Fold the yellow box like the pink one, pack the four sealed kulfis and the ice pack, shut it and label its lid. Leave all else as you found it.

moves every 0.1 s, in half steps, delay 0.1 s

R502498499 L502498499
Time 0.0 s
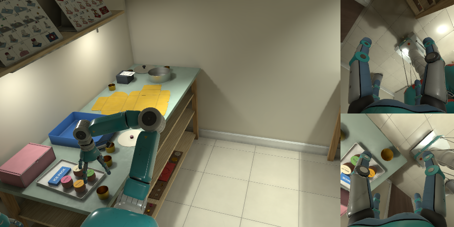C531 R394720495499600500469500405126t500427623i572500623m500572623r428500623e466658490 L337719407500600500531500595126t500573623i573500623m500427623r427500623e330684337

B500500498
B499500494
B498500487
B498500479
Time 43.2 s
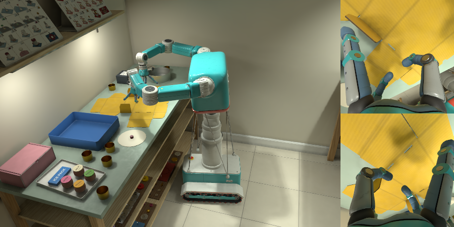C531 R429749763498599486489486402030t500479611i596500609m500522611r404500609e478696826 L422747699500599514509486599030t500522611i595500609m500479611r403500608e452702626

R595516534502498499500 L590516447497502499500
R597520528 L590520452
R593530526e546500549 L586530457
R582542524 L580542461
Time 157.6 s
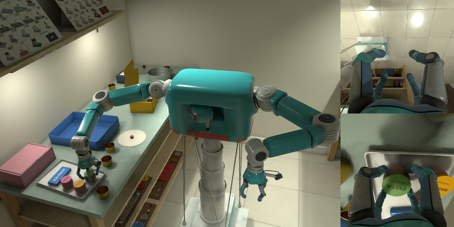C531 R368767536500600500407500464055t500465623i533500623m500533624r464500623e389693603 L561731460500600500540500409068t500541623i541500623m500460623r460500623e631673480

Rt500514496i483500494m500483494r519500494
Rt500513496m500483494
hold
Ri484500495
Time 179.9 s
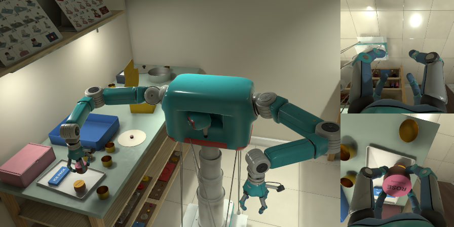C531 R368737519500600500419500442052t500467623i532500623m500532623r467500623e383679590 L558731445500600500542500409068t500541623i541500623m500460623r460500623e628673466

B492500499
B485500499
B479500499
B473500499
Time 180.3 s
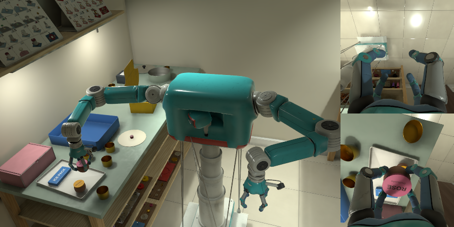C531 R370737523500600500419500442052t500467623i532500623m500532623r467500623e385679594 L559731450500600500542500409068t500541623i541500623m500460623r460500623e629673470

B467500499
B461500499
Ri484499495m499484495r517499494 B455500499
Ri484499495m499484495r517499494 B450500499
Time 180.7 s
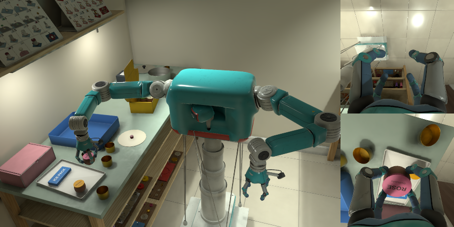C531 R375737538500600500419500442052t500467623i532500623m500532623r467500623e389679607 L564731464500600500542500409068t500541623i541500623m500460623r460500623e633673483

Ri484499495m499484495r517499494 B446500499
Ri484499495m499484495r517499494 B442500499
Ri484499495m499484495r517499494 B438500499
Ri484499495m499484495r517499495 B434500500
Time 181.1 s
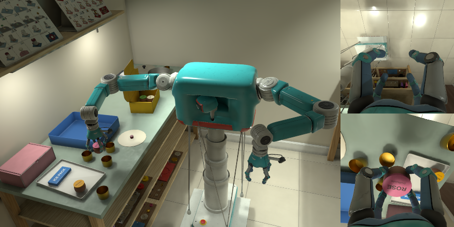C531 R383737560500600500419500442052t500467623i532500623m500532623r467500623e397679628 L572731486500600500542500409068t500541623i541500623m500460623r460500623e641673504

Ri484499495m499484495r517499495 B431500500
Ri484498495m499484495r517498495 B429500500
Ri484498495m499484495r517498495 B428500500
Ri484498495m499484495r517498495 B426500500
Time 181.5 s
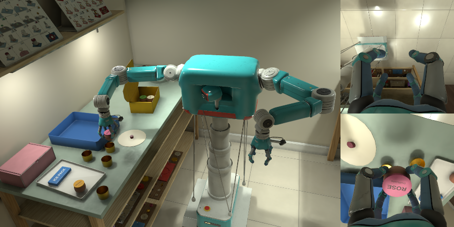C531 R392737589500600500419500442052t500467623i532500623m500532623r467500623e406679656 L582731515500600500542500409068t500541623i541500623m500460623r460500623e651673532

Ri484498495m499484495r517498495 B426500500
Ri484498495m499484495r517498494 B426500500
Ri484498495m499484495r517498494 B426500500
Ri484498495m499484495r517498495 B427500500
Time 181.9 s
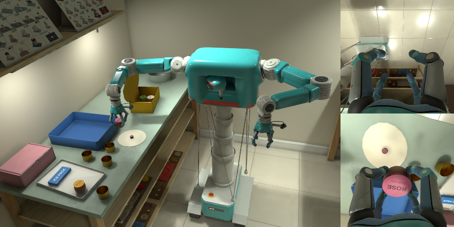C531 R403737619500600500419500442052t500467623i532500623m500532623r467500623e417679686 L593731545500600500542500409068t500541623i541500623m500460623r460500623e661673562

Ri484498495m499484495r517498495 B429500500
Ri484498495m499484495r517498495 B431500500
Ri484498495m499484495r517498495 B434500500
Ri484498495m499484495r517498495 B437500500
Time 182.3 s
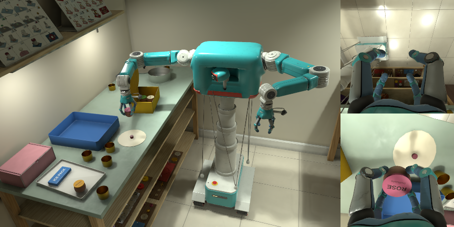C531 R413737647500600500419500442052t500467623i532500623m500532623r467500623e427679715 L603731574500600500542500409068t500541623i541500623m500460623r460500623e671673591

Ri484498495m499484495r517498495 B441501500
Ri484498495m499484495r517498495 B445501500
Ri484498495m499484495r517498495 B449500500
Ri484498495m499484495r517498495 B454500501
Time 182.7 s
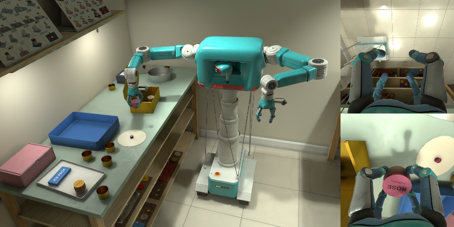C531 R421737671500600500419500442052t500467623i532500623m500532623r467500623e435679740 L610731597500600500541500409068t500541623i541500623m500460623r460500623e679673615

Ri484498495m499484495r517498495 B460500501
Ri484498495m499484495r517498495 B466500501
Ri484498495m499484495r517498495 B471500501
Ri484498495m498484495r517498495 B477500501
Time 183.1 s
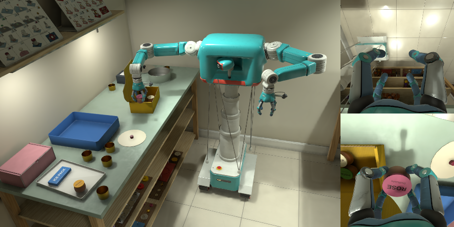C531 R426737687500600500419500442052t500467623i532500623m500532623r467500623e441679756 L616731613500600500541500409068t500541623i541500623m500460623r460500623e685673632

Ri484498495m498484495r517498495 B484500501
Ri484498495m498484495r517498495 B490500501
Ri484498495m498484495r517498495
Ri484498495m498484495r517498495
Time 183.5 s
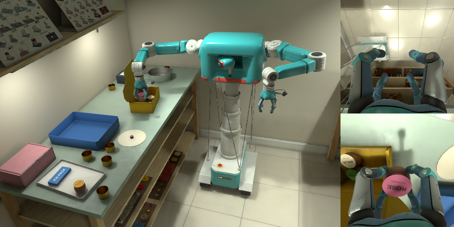C531 R428737693500600500419500442052t500467623i532500623m500532623r467500623e444679763 L618731618500600500541500409068t500541623i541500623m500460623r460500623e688673639

Ri484498495m498484495r517498495
Ri484498495m498484495r517498495
Ri484498495m498484495r517498495
Ri484498495m498484495r517498494
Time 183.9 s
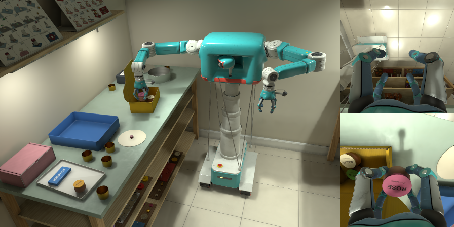C531 R428737692500600500419500442052t500467623i532500623m500532623r467500623e444679763 L618731618500600500541500409068t500541623i541500623m500460623r460500623e688673639

Ri484498495m498484495r517498494
Ri484498495m498484495r517498494
Ri484497495m498484495r517498495
Ri484497495m498484495r517497495
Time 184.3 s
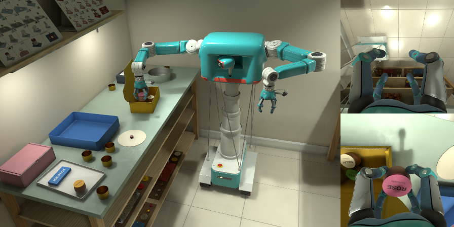C531 R428737692500600500419500442052t500467623i532500623m500532623r467500623e444679763 L618731618500600500542500409068t500541623i541500623m500460623r460500623e688673639

R498498508i484497495m498484495r517497495
R491500534i484497495m498484495r517497495
R484502565i484497495m498485495r517497494
R476504589i484497495m498485495r517497494
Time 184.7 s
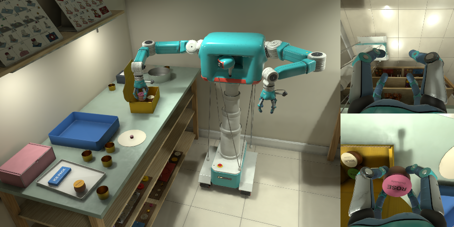C531 R427738697500600500419500442052t500467623i532500623m500532623r467500623e444678766 L618731618500600500542500409068t500541623i541500623m500460623r460500623e688673639

R473510598i485497495m498485495r517497495
R473522595i484497495m498485495r517497495
R477538583t500513496i484497495m498485496r517497495
R486562552i484497495m498485496r517497495
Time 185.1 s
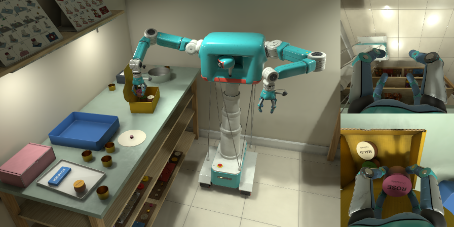C531 R421742717500600500419500442052t500467623i532500623m500532623r467500623e448661777 L618731618500600500542500409068t500541623i541500623m500460623r460500623e688673639

R493582523i485497495m498485496r517497495
R497590507i485497495m498484495r517497494
R499582503500502500500i485497495m498484495r517497494
R500560500i484497495m498484495r517497495
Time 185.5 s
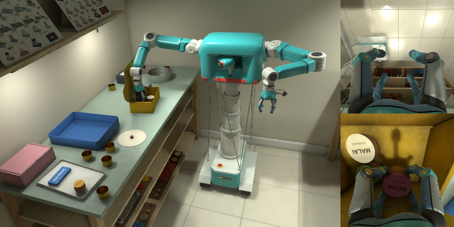C531 R420760722500600500419500442052t500467623i532500623m500533623r467500623e447667778 L618731618500600500542500409068t500541623i541500623m500460623r460500623e688673639

R502536499i484497495m498484495r517497495
R500516500i485497495m498484495r517497495
Ri485497495m498484495r517497495
R501498502t500512496i485497495m498485495r517497494
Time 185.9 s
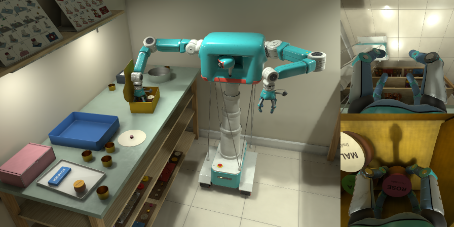C531 R420767721500600500418500442052t500467623i532500623m500532623r467500623e446676778 L618731618500600500542500409068t500541623i541500623m500460623r460500623e688673639

Ri485497495m498485495r517497494
Rt500509498i489498497m499489497r512498497
Rt500503500i497499500m500497500r504499500
Rt500499500i501500500m500501500r499500500
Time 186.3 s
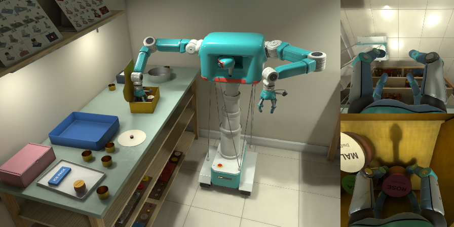C531 R420767721500600500418500442052t500467623i532500623m500533623r467500623e446676778 L618731618500600500542500409068t500541623i541500623m500460623r460500623e688673639

Rt500498500i502500500m500502500r498500500
Rt500497500i503500500m500503500r497500500
Rt500496500i504500500m500504500r496500500
Rt500495500i506500500m500505500r495500500
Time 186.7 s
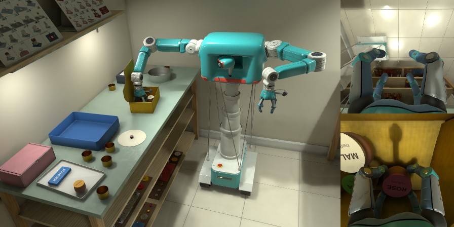C531 R420767722500600500418500442058t500464623i535500623m500536623r464500623e446676778 L618731618500600500542500409068t500541623i541500623m500460623r460500623e688673639

hold
Rm500503500
hold
R501490502
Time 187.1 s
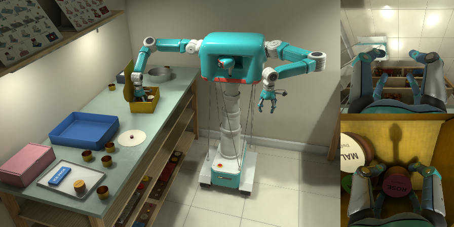C531 R420767722500600500418500442067t500460623i540500623m500540623r460500623e446676778 L618731618500600500542500409068t500541623i541500623m500460623r460500623e688673639

R501462502
R500430500
R500404500
R502398489
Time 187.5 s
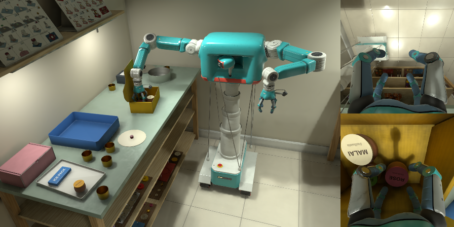C531 R420757721500600500418500442067t500460623i540500623m500540623r460500623e447669778 L618731618500600500542500409068t500541623i541500623m500460623r460500623e688673639

R504418455
R506446420
R504470402
R503480401
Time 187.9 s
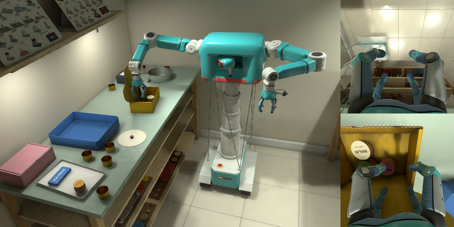C531 R421742710500600500418500442067t500460623i540500623m500540623r460500623e447666776 L618731618500600500542500409068t500541623i541500623m500460623r460500623e688673639

R507486417
R506490442501498502500
R503494472
hold
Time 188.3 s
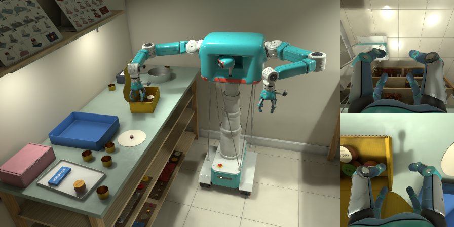C531 R422740694500600500419500442067t500460623i540500623m500540623r460500623e444682763 L618731618500600500542500409068t500541623i541500623m500460623r460500623e688673639

hold
hold
hold
hold
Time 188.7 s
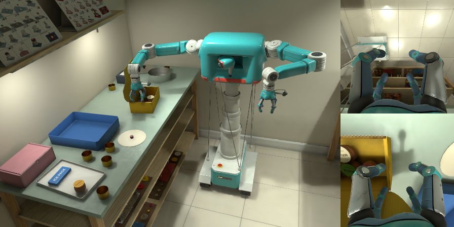C531 R422740693500600501419500442067t500460623i540500623m500540623r460500623e444682762 L618731618500600500542500409068t500541623i541500623m500460623r460500623e688673639

hold
hold
hold
B504500500
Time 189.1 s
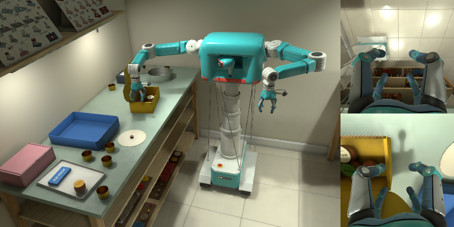C531 R422740693500600500419500442067t500460623i540500623m500540623r460500623e444682762 L618731618500600500542500409068t500541623i541500623m500460623r460500623e688673639

B509500500
B515500500
B522500499
B528500499
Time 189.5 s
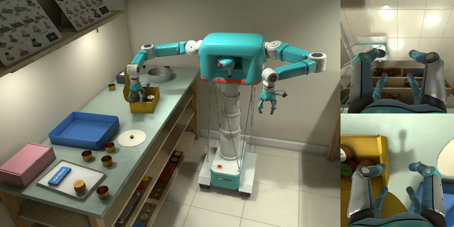C531 R420740689500600500419500442067t500460623i540500623m500540623r460500623e442682759 L617731614500600500542500409068t500541623i541500623m500460623r460500623e687673636

B534500499
B540500499
R500498500 B545500499
B550500499
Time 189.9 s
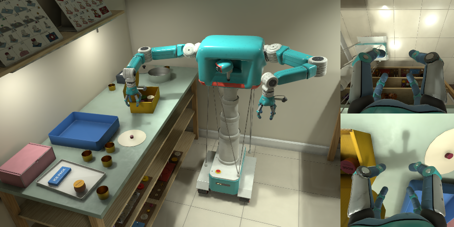C531 R415740674500600500419500442067t500460623i540500623m500540623r460500623e438682745 L612731599500600500542500409068t500541623i541500623m500460623r460500623e682673622

B555500498
B560500498
B563500498
B566499498
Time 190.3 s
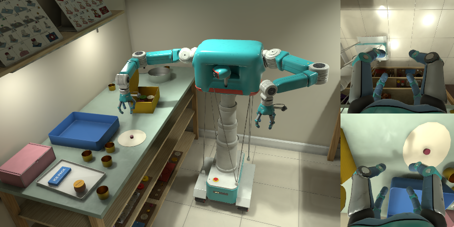C531 R407740651500600500419500442067t500460623i540500623m500540623r460500623e430682724 L604731576500600500542500409068t500541623i541500623m500460623r460500623e674673600

B569499497
B571499499
B573499500
B574499500
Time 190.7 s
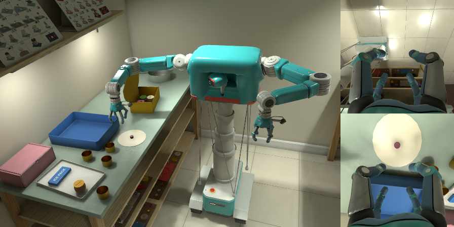C531 R397740624500600500418500442067t500460623i540500623m500540623r460500623e421682697 L593731548500600500541500409068t500541623i541500623m500460623r460500623e664673572

B574499501
B574499502
B574500502
B573500502
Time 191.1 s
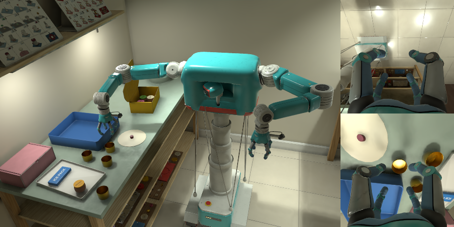C531 R386740595500600500418500443067t500460623i540500623m500540623r460500623e410682667 L582731518500600500541500409068t500541623i541500623m500460623r460500623e653673541

B571500501
B569500501
B565500501
B562500501
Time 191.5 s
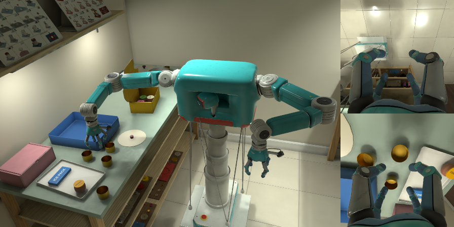C531 R376740566500600500418500443067t500460623i540500623m500540623r460500623e400682639 L571731489500600500541500409068t500541623i541500623m500460623r460500623e643673513

B558500500
B554500500
B550500500
B544500500
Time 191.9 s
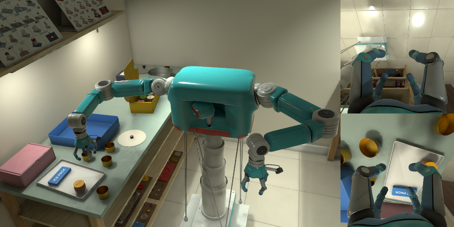C531 R368740543500600501418500443067t500460623i540500623m500540623r460500623e391682615 L563731466500600500541500409068t500541623i541500623m500460623r460500623e634673489

B539500500
B533500500
B527500500
B521500499
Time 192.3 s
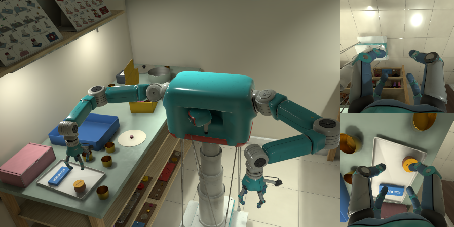C531 R362740528500600501418500443067t500460623i540500623m500540623r460500623e385682599 L558731451500600500541500409068t500541623i541500623m500460623r460500623e628673473

B515500499
B508500499
hold
hold
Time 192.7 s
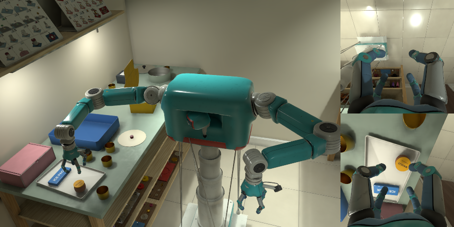C531 R360740523500600501418500443067t500460623i540500623m500540623r460500623e383682592 L556731446500600500541500409068t500541623i541500623m500460623r460500623e626673466

hold
hold
R499520491 B500500500
R498544482
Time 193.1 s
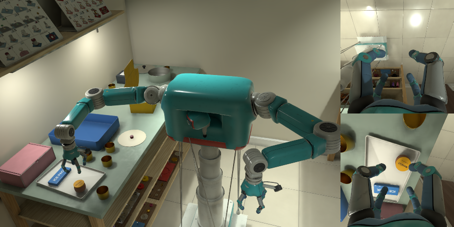C531 R360740523500600500418500443067t500460623i540500623m500540623r460500623e383682592 L556731446500600500541500409068t500541623i541500623m500460623r460500623e626673466

R498564478
R497572481
R500574488
R500572496
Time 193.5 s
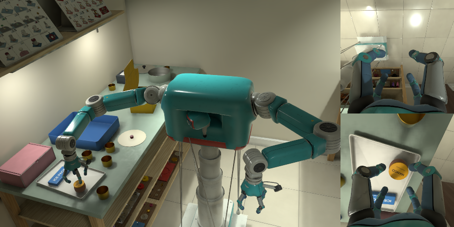C531 R360755519500600501418500443067t500460623i540500623m500540623r460500623e383691587 L556731446500600500541500409068t500541623i541500623m500460623r460500623e626673466

R500558500
R499542503
R501520502498500501500
R501504502
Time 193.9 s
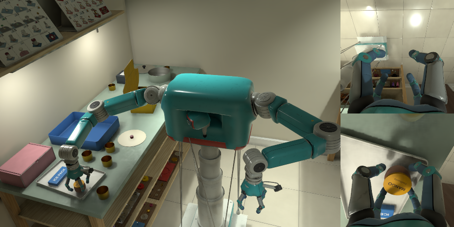C531 R360767519500600501418500442067t500460623i540500623m500540623r460500623e385698585 L556731446500600500541500409068t500541623i541500623m500460623r460500623e626673466

hold
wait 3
Rt500505500i495500500m500495500r505500500
hold
Rt500505500m500495500r505500500
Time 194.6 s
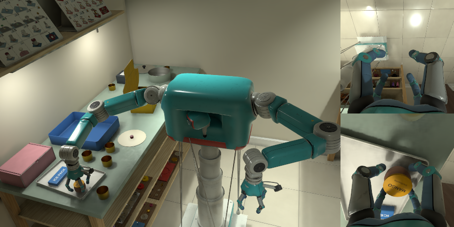C531 R360767519500600500418500442065t500461623i540500623m500540623r460500623e385698585 L556731446500600500541500409068t500541623i541500623m500460623r460500623e626673466

Rt500505500i495500500m500495500r505500500
Rt500505500i495500500m500495500r505500500
Rt500503500m500500501r505500500
Rt500503499m500496499r504500499
Rt500507498i490500498m500489497r510500497
Rt500512496i484500495m500482494r516500495
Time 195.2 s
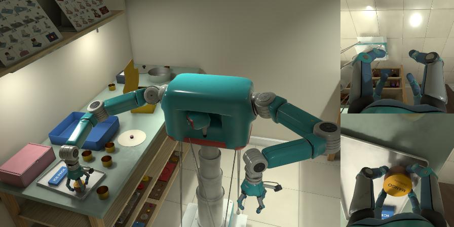C531 R360767519500600500418500442055t500467624i534500623m500535624r466500623e385698585 L556731446500600500541500409068t500541623i541500623m500460623r460500623e626673466

Rt500512496i483500495m500482495r517500495
Rt500512496
Ri484500495m500483495
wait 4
R500496500
hold
hold
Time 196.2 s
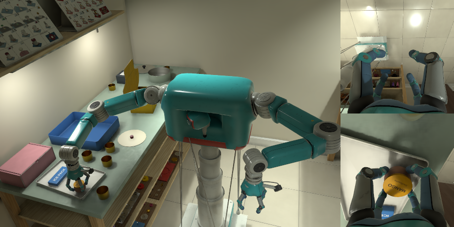C531 R360767518500600500418500442052t500468623i533500623m500534623r467500623e385698585 L556731446500600500541500409068t500541623i541500623m500460623r460500623e626673466

hold
R501466502
R501432502
R501406502
R505398504
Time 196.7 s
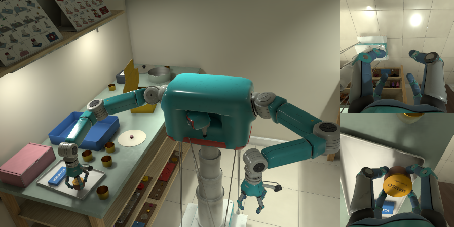C531 R360761518500600500418500442052t500468623i533500623m500534623r467500623e384695586 L556731446500600500541500409068t500541623i541500623m500460623r460500623e626673466

R519402511
R536416520
R546444523501498497500
R543468522
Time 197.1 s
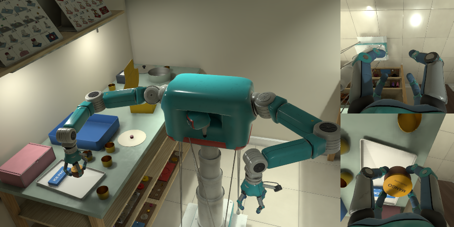C531 R364741520499600500418499443052t500468623i533500623m500534623r467500623e383684591 L556731446500600500541500409068t500541623i541500623m500460623r460500623e626673466

R526486514
hold
hold
hold
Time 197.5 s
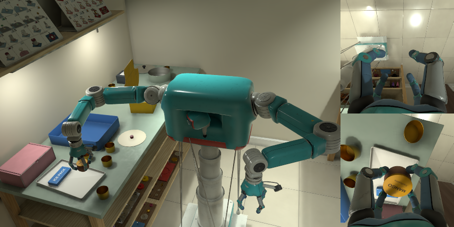C531 R369737523501600500419500442052t500468623i533500623m500534623r467500623e383680594 L556731446500600500541500409068t500541623i541500623m500460623r460500623e626673466

hold
hold
B497500500
B491500500
B485500500
